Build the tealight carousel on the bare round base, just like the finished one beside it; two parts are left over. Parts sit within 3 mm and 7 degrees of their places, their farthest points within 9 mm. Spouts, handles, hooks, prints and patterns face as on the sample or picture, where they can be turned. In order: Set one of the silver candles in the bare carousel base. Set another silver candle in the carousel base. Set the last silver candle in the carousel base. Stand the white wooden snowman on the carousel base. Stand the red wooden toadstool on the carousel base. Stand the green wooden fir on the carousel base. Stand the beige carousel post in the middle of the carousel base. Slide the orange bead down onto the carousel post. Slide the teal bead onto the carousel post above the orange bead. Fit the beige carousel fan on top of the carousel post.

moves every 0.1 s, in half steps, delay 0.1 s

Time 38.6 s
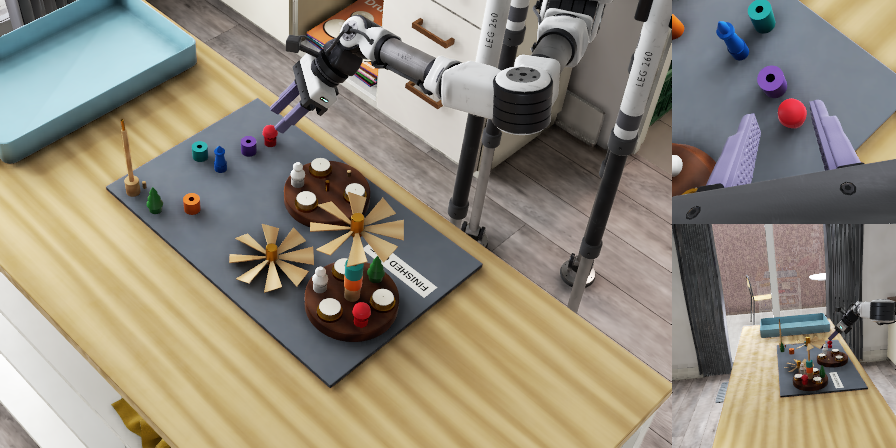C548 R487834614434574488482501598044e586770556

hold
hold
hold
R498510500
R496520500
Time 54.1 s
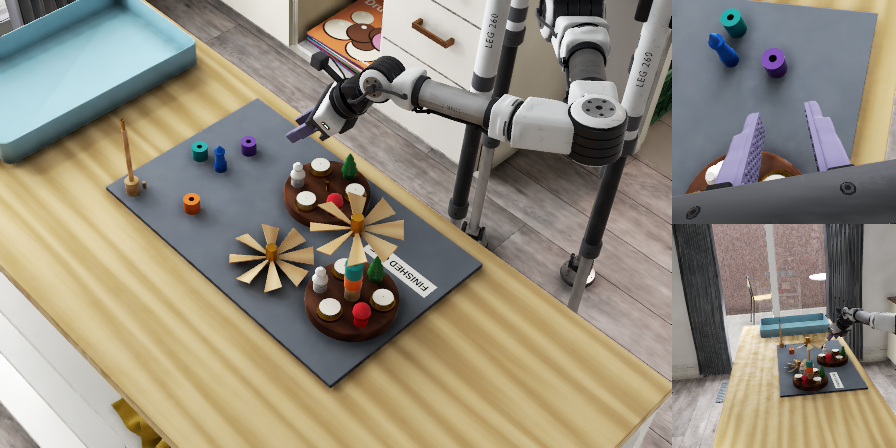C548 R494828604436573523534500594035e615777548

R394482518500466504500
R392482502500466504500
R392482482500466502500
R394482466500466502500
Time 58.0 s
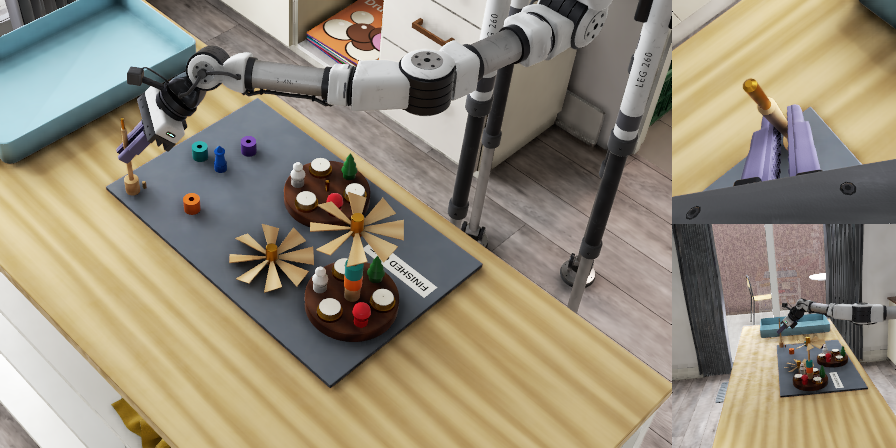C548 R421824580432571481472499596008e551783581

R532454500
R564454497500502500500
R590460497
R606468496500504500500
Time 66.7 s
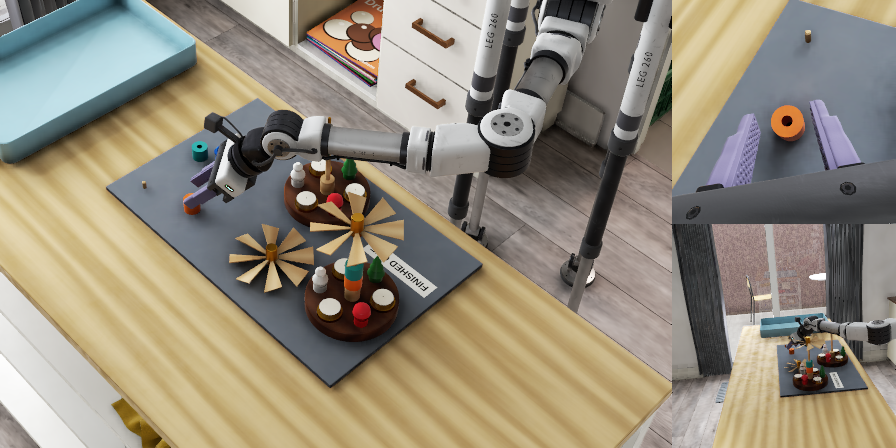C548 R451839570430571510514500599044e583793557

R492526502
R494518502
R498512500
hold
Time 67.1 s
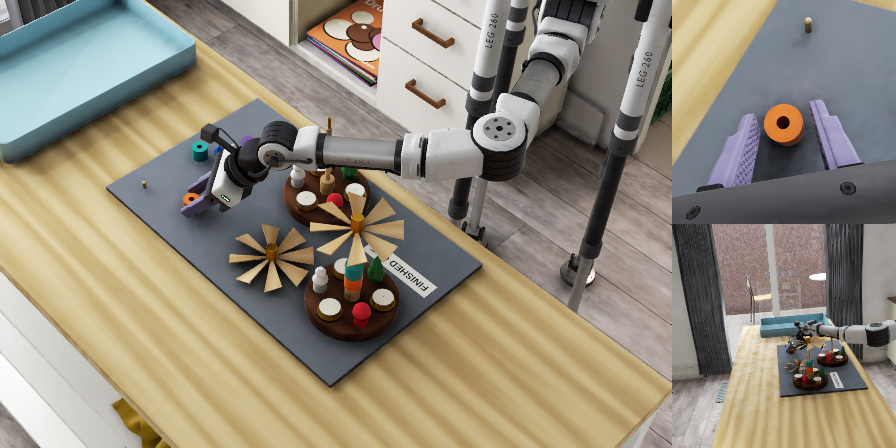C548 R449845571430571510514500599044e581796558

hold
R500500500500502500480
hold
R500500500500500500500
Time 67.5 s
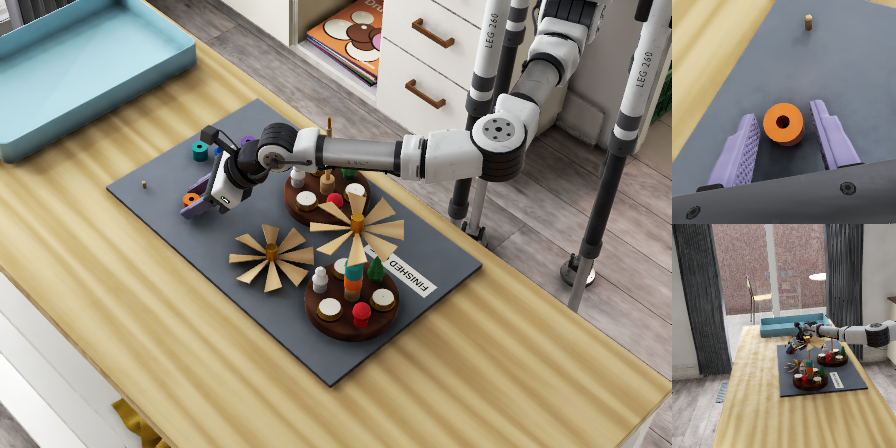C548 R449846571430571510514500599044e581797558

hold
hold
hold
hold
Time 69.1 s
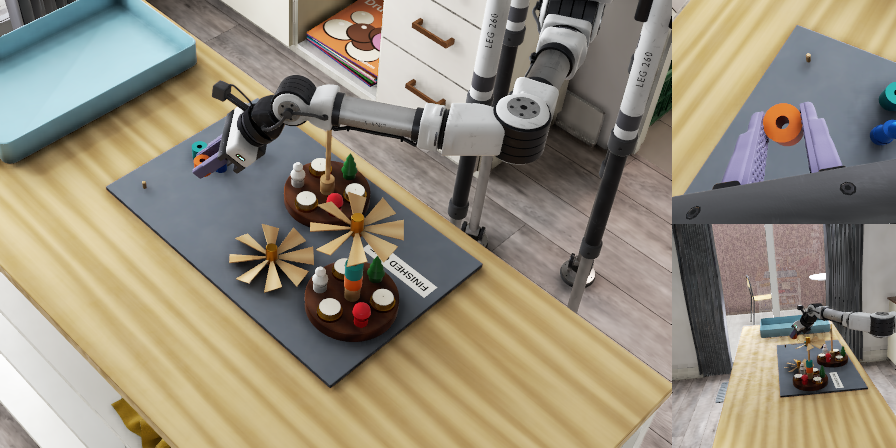C548 R457820572429570505507500600028e589781554

R586438511502488498500
R590442511502488500500
R592446513500488500500
R592448513500488498500
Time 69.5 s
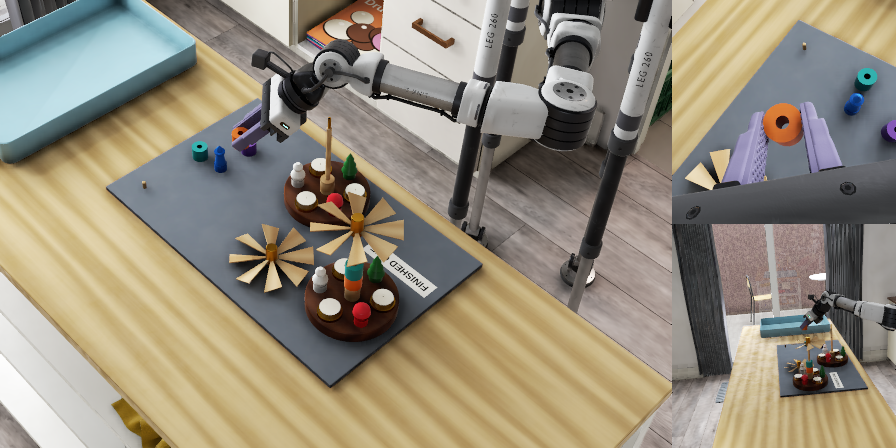C548 R475806574429571499498500600028e604771551

R594450513500488498500
R594452513500490500500
R594458513502490500500
R584472513502492500500
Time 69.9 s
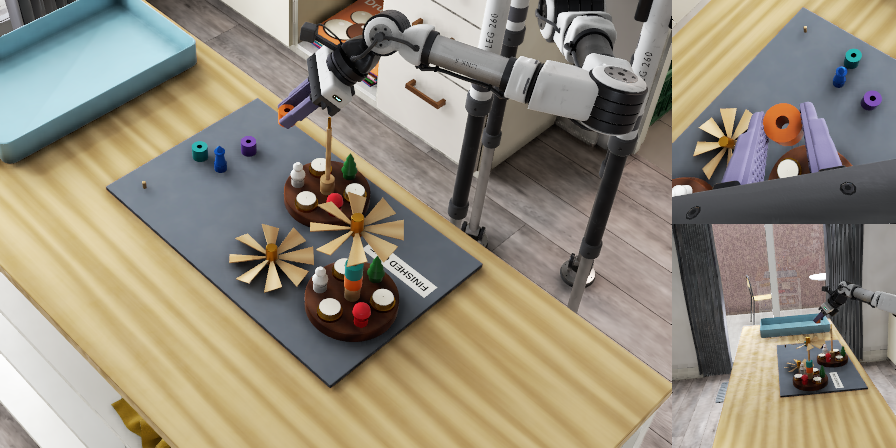C548 R495796576430571492490501599028e621763551

R570488511
R544506507500498498500
R520516502
R506514502
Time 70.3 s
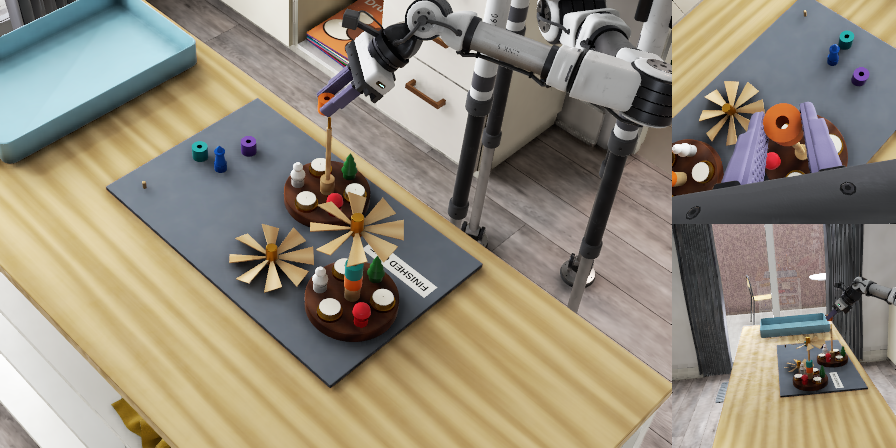C548 R509793578430571489486501599028e635761552

hold
R500500500
hold
hold
R500504498
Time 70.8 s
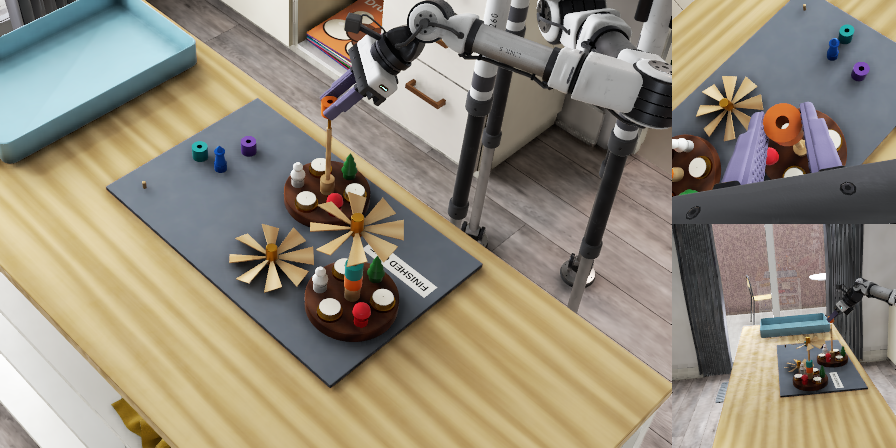C548 R510795578431571489485500599028e635761552

R500508498
R500516500
R500522500
R500526500
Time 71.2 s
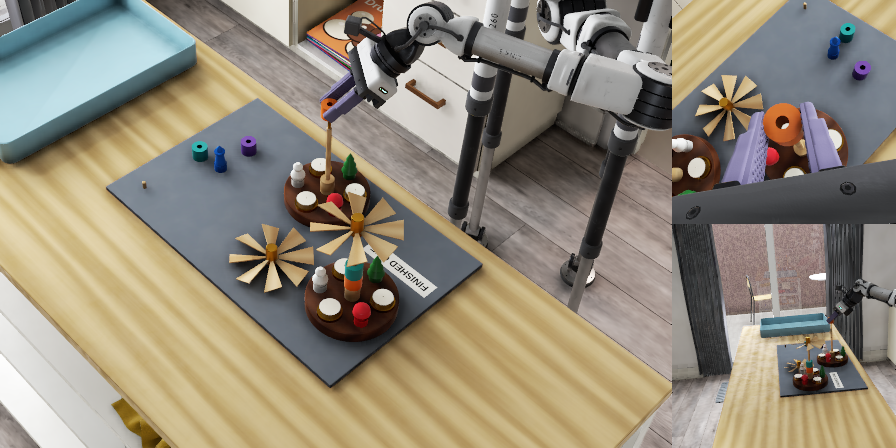C548 R510796578431571489485501599028e635762552

R500528500
R500532500e502508498
R500538500
R502558500
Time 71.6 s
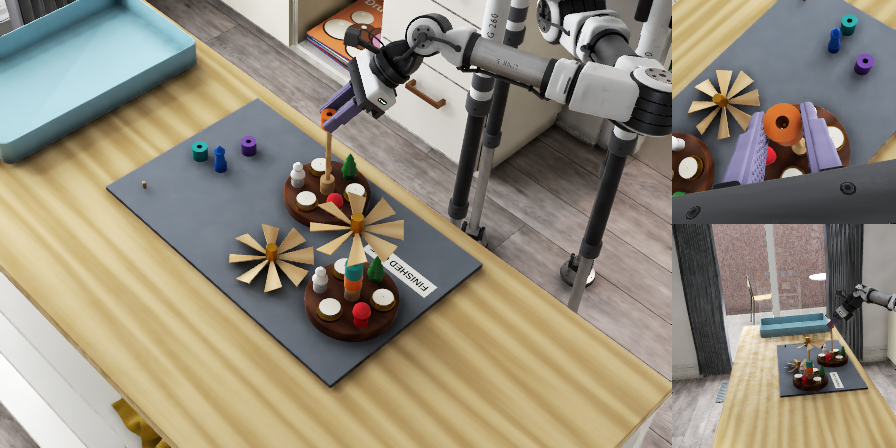C548 R510802578430571490485500599028e635764552

R500578500
R500590500
R500592500
R502582502
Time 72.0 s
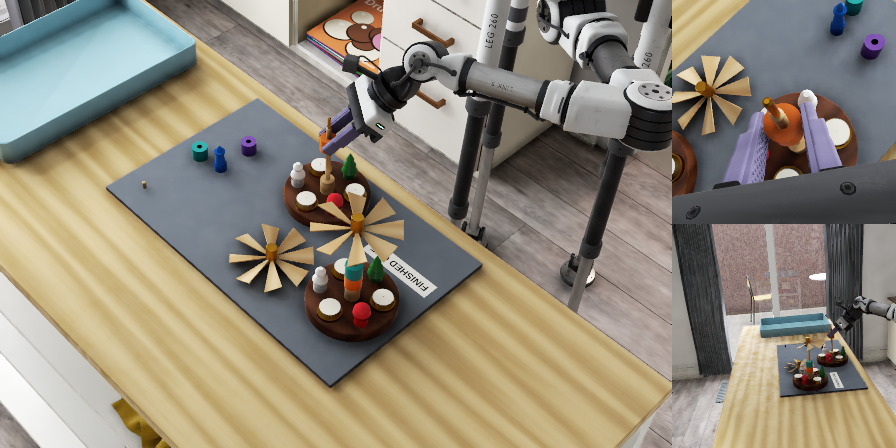C548 R510815578431571490485500599028e635772550

R502568502
R502548500e498528498
R500530500e500516498
R500514500e502508498
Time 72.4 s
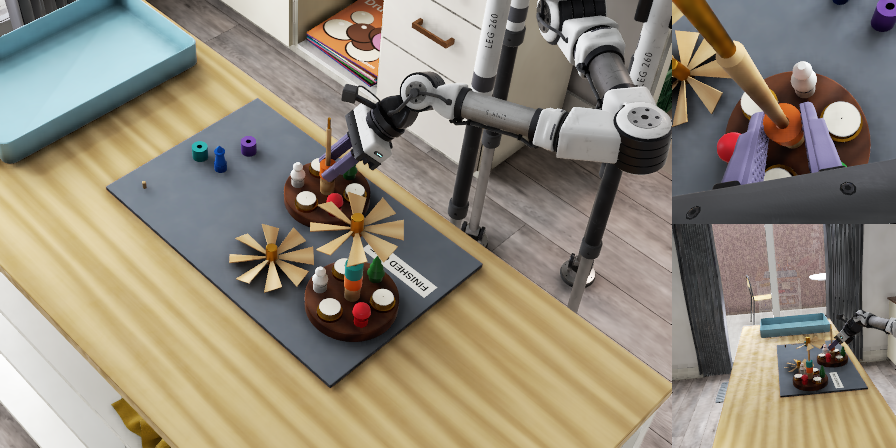C548 R510832578430571490485500599028e634782549

Re498504500
hold
hold
R500502500500500500511
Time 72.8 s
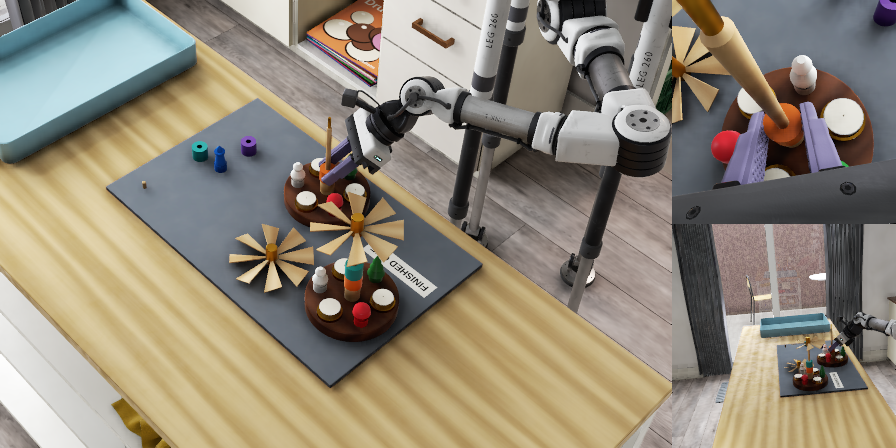C548 R510833578430571489485500599028e634783549

hold
hold
hold
hold
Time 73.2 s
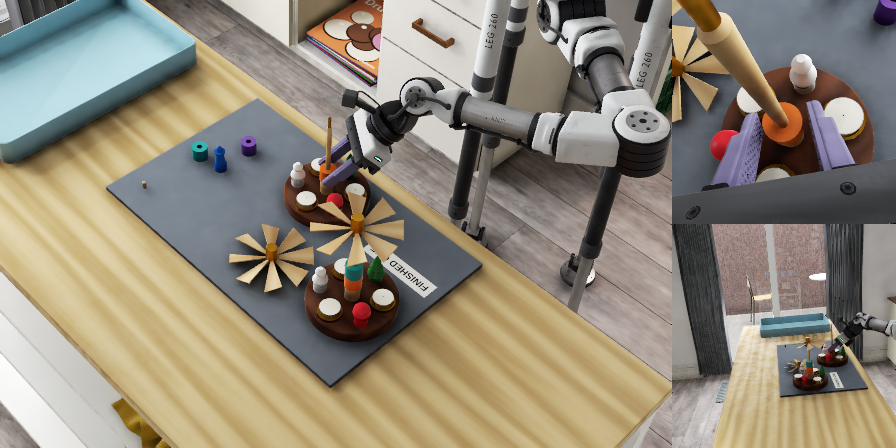C548 R510834578430571489485500599039e634783549

hold
R508486500
R520472504500498500500
R534450514500492500500e528466506
R542434527500486500500e522456508
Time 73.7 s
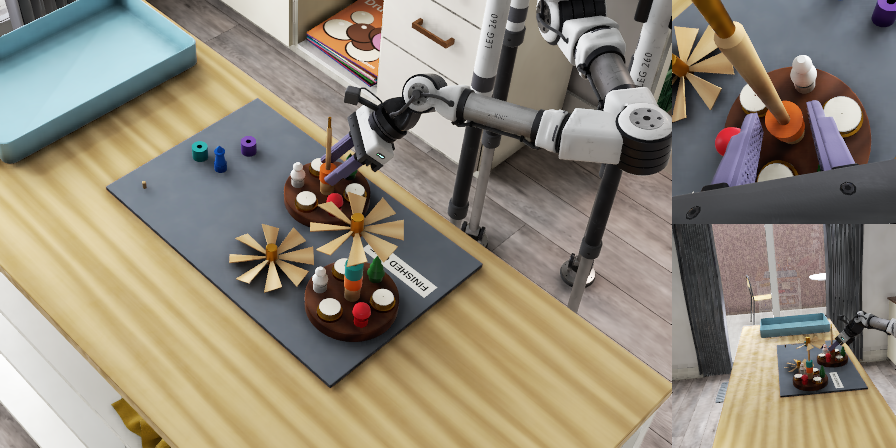C548 R512831578430571489485500599039e636781549

R527436550500480500500e482456502
R503454572500478500503e432464495
R473478588500474500500e370472494
R453496591500470500500e332474502
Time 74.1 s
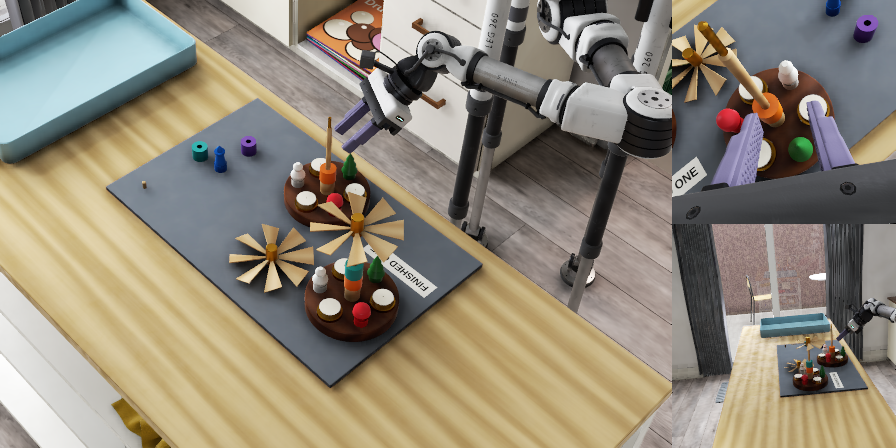C548 R518819588432571480472500596039e633773549

R437510587500468500500
R425516577500466500500
R415520561500464500500
R407520545500464502500
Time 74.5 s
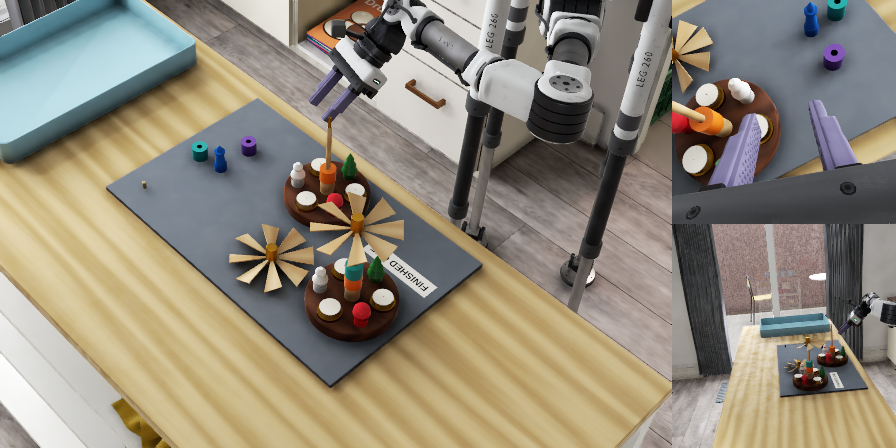C548 R506820606438571466451500587042e595769553

R398520525500464502500
R394520508500466500500
R394518492500468500500
R394518482500470500500
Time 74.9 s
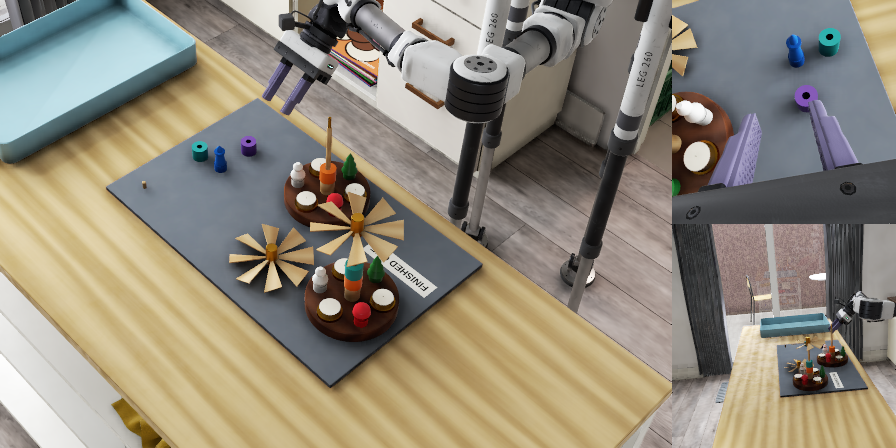C548 R485824612449571451430500572042e567772567

R396522473500472500500
R398526473500474500500
R412534477500480502500
R430540481500486502500
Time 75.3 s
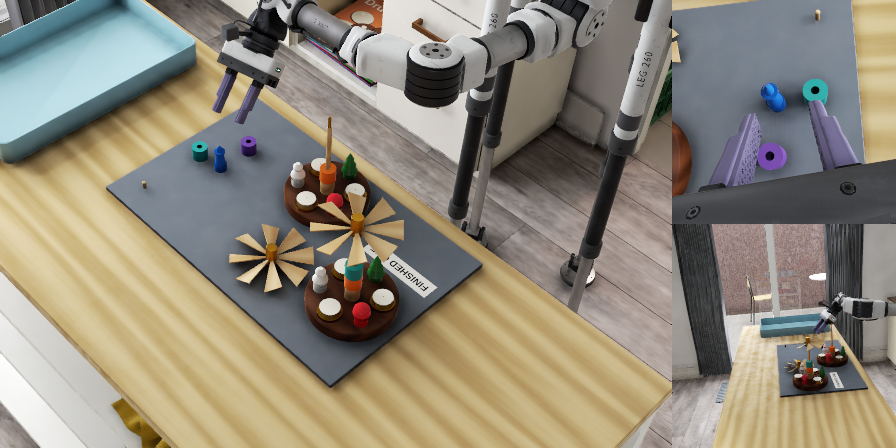C548 R463828608461571441416500555042e552777581

R458536487500492502500
R480528492500496500500
R494516496
hold
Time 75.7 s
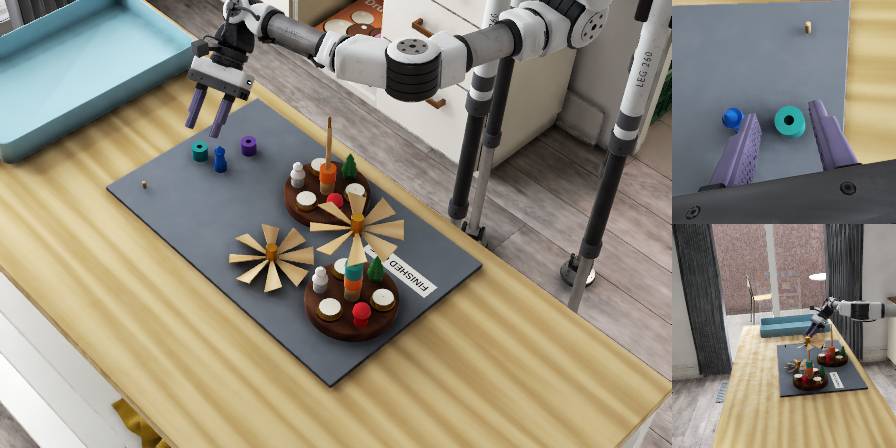C548 R453835606466571438412500548042e546782589

hold
R500500498
hold
hold
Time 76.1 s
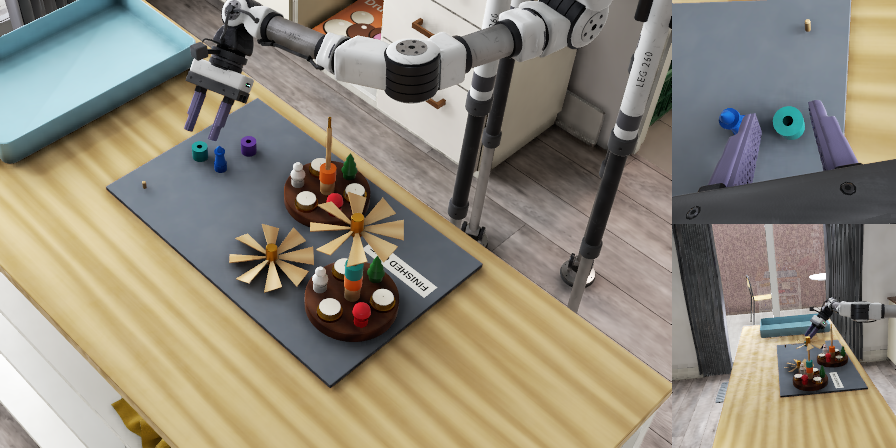C548 R453836605466571438412500548042e546783589

R498508498
R498520496
R496532492
R494536490
R494534490
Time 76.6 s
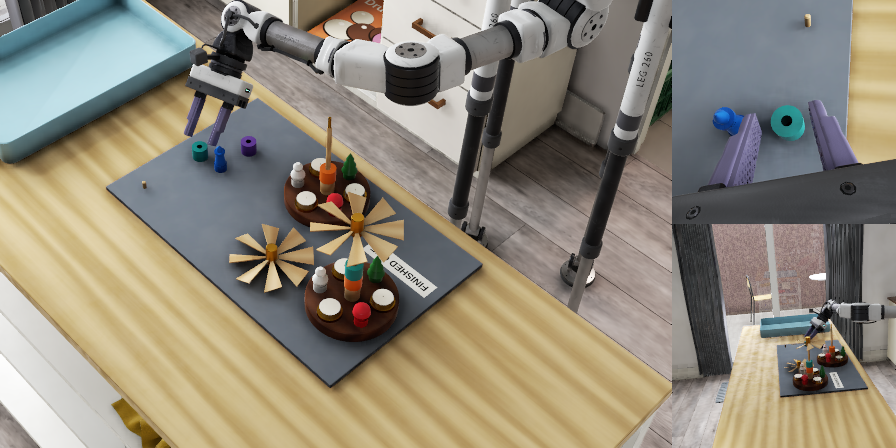C548 R452839604466571438412500548042e546785589

R496526494
R498518496
R500510498
R500506498
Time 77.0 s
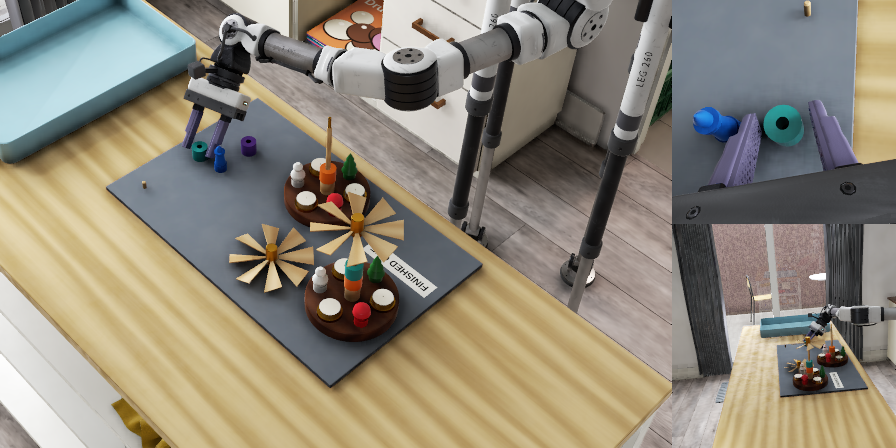C548 R451845603466571438412500548042e545788589

hold
R500500500500498500482
hold
R500500500
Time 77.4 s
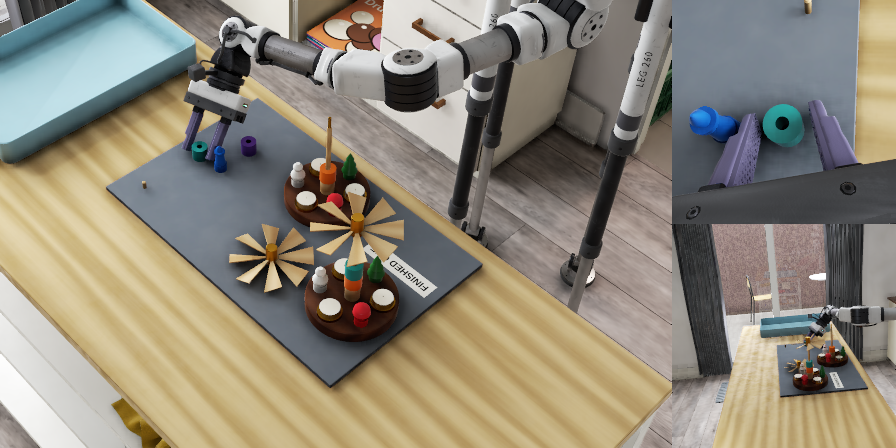C548 R451846603466571438412500548042e545788589

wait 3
R500500500500500500496
hold
hold
R500486500
R500466500500502500500
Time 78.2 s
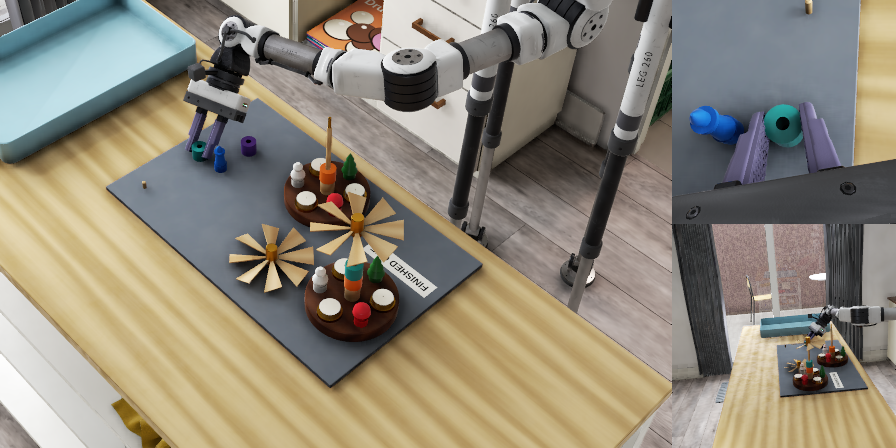C548 R451846603466571438412500547027e545788590

R500436498
R502412498500504500500
R510396496500506500500
R522392492500506500500
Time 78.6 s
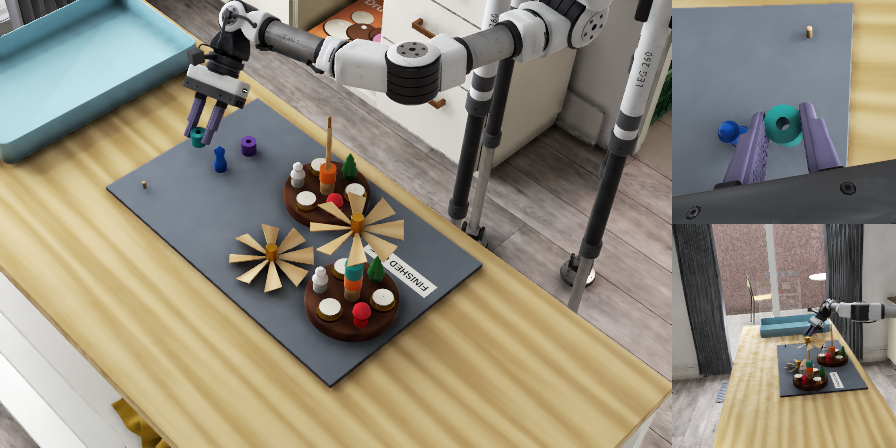C548 R451834602465571438413500549027e547782588

R540398481500508500500
R556410475500508500500
R572424469500508500500
R584438465500508500500
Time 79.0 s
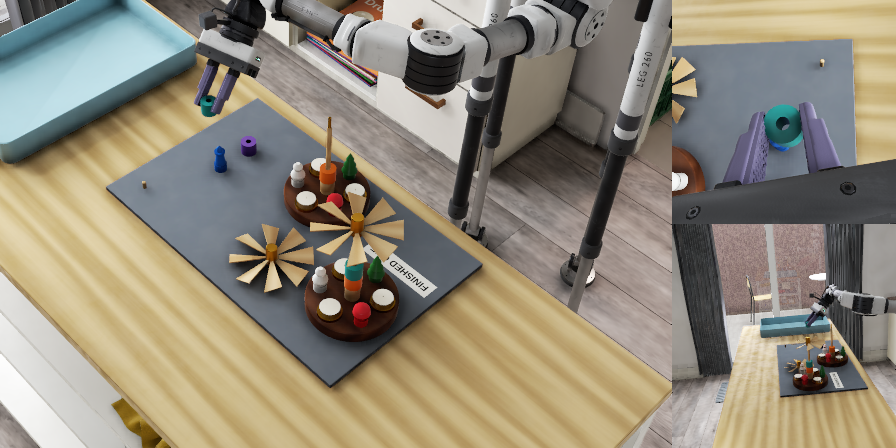C548 R459813599461570441416499554027e555770580

R593454459500508500500
R597464457500508498500
R599468457500508498500
R599468459502508500500
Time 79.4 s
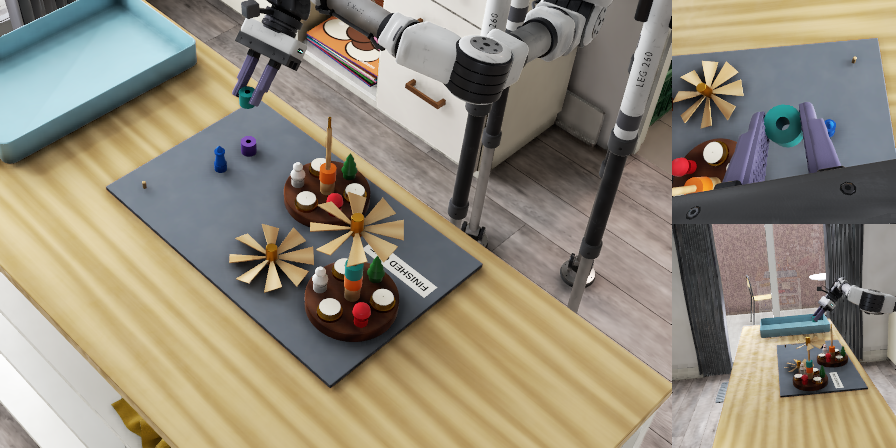C548 R475803592458570442419499559027e572763566

R599470459502508500500
R597472457500508500500
R589478461
R576486467500504498500
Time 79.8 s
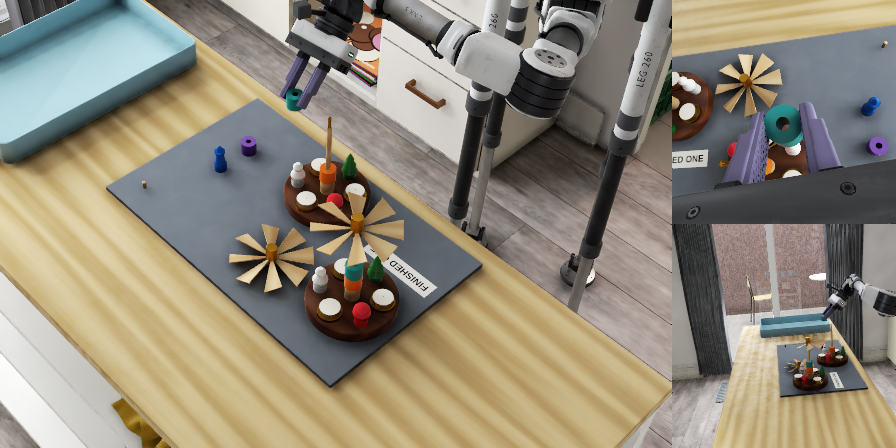C548 R496796584454570446423499564027e595761556

R552496477
R530504486
R514506494
R504502498
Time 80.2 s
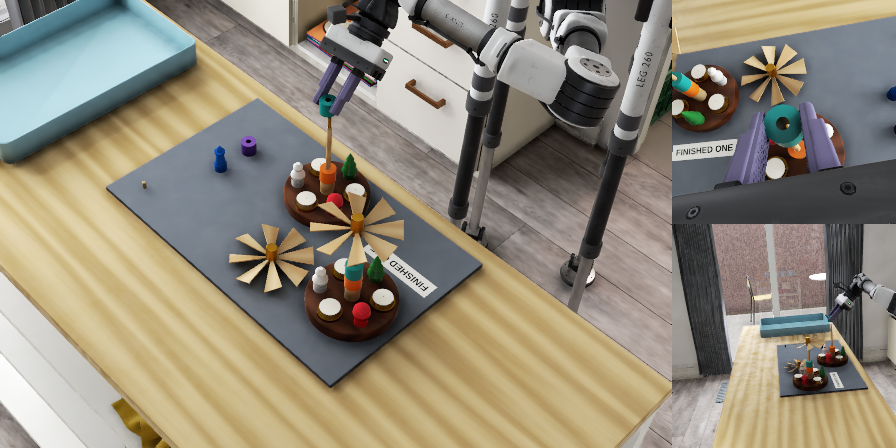C548 R510794577453570446425500566027e608761552

hold
hold
R500504500
R500510500500500502500
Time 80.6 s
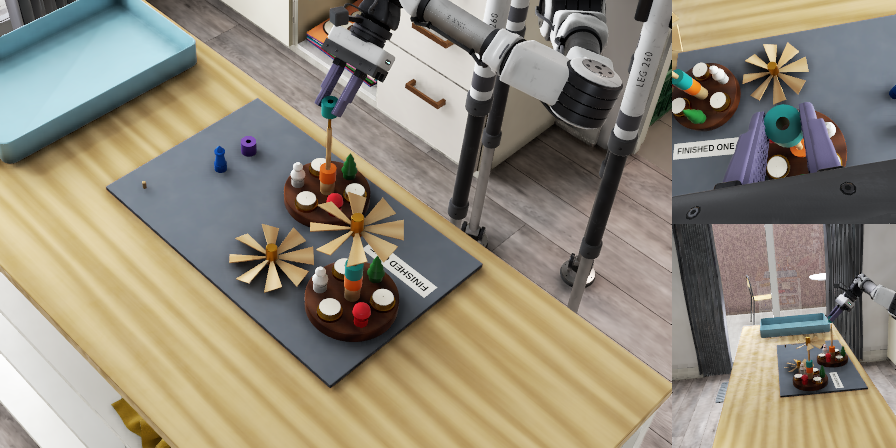C548 R511794577453570446425500566027e609761552

R500516500
R500520500
R500522500
R500524500
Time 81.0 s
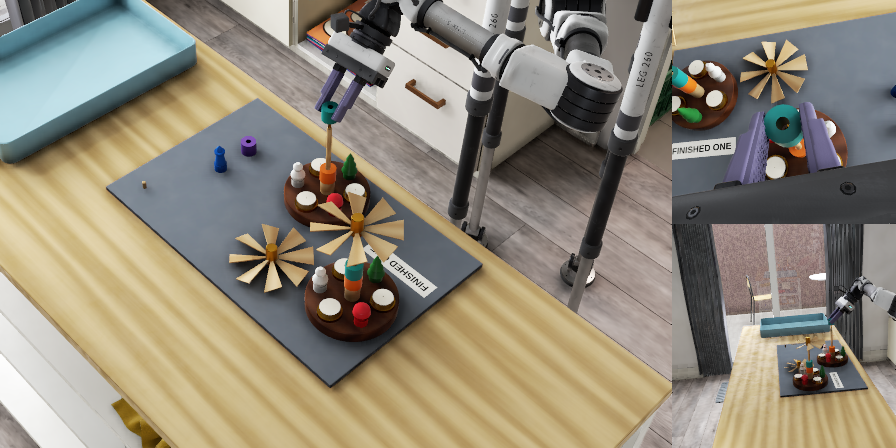C548 R511798577453570446425499566027e609763552

R500526500
R500528500
R500544500
R500562500
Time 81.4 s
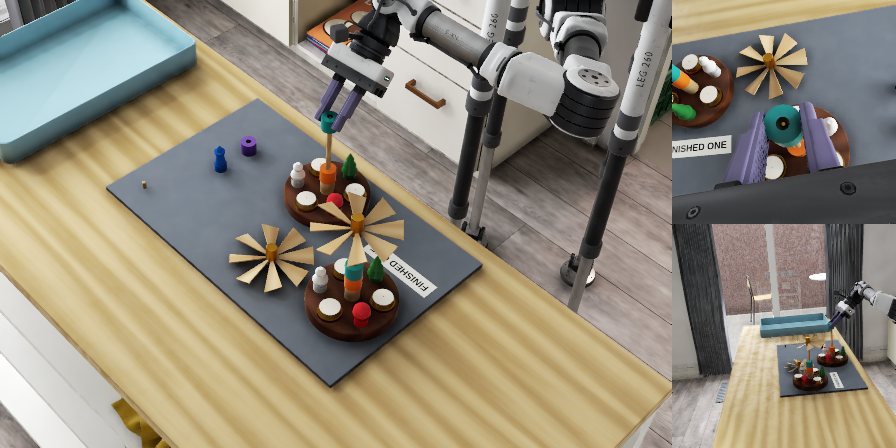C548 R511804577453570446425499566027e609765551

R500576500
R500578500
R500570500
R500558500
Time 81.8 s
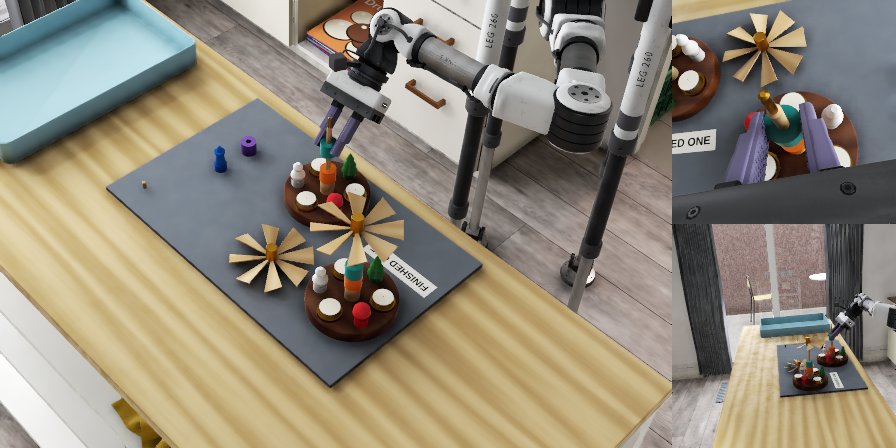C548 R511819577453570446425499566027e608772550

R502540500
R502526500e498508500
Re500498500
R500504500
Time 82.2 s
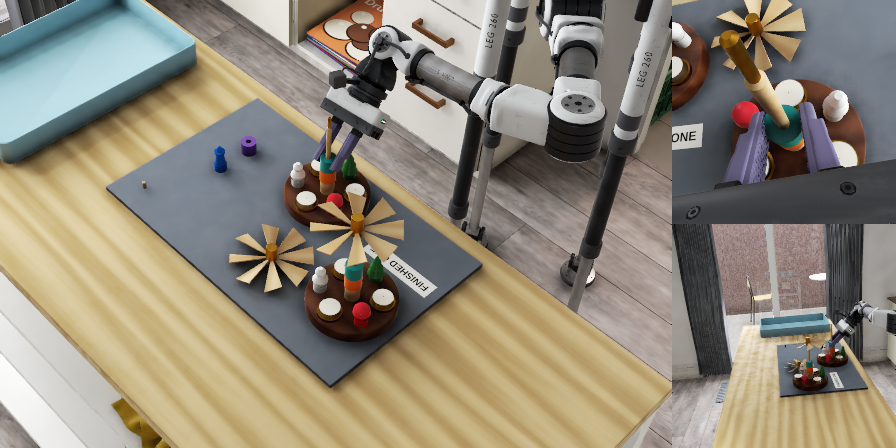C548 R511826577453570446425499566027e607777549

hold
hold
R500502500502500500512
hold
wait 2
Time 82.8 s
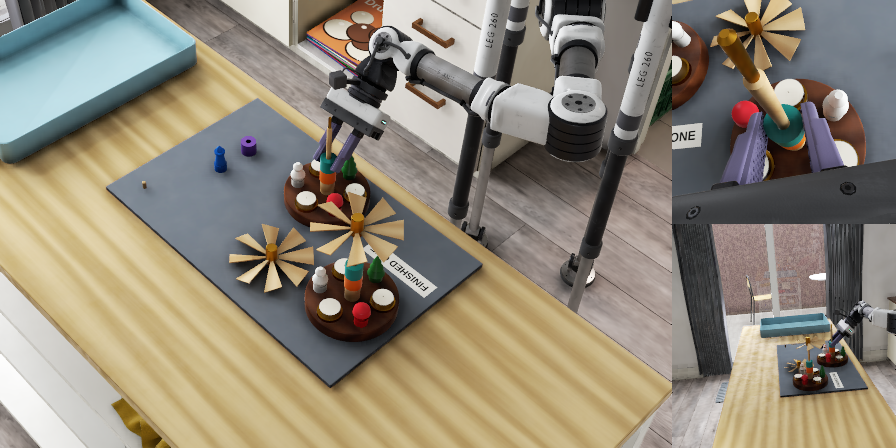C548 R511827577453570447425499566030e607776549

hold
hold
R500484500
R498464500500502500500
R498434500500506500500
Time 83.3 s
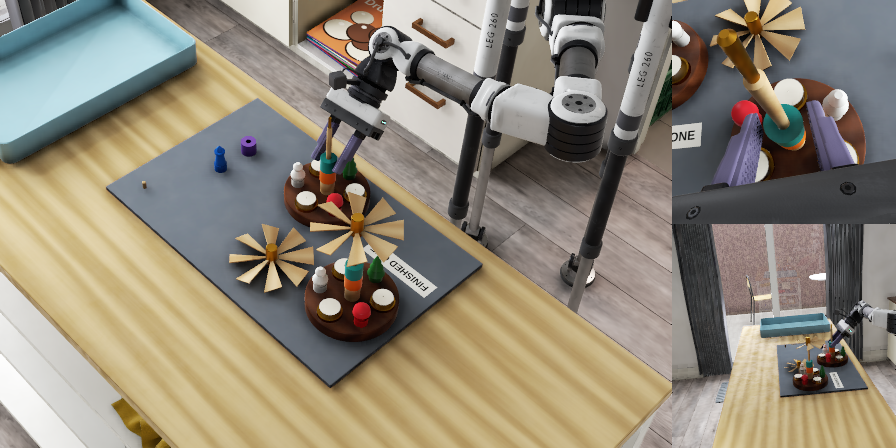C548 R511826577453570447425499566039e608776549

R496408496500508500497
R490394484500512500500
R480400470500514500500
R467428444500516500500
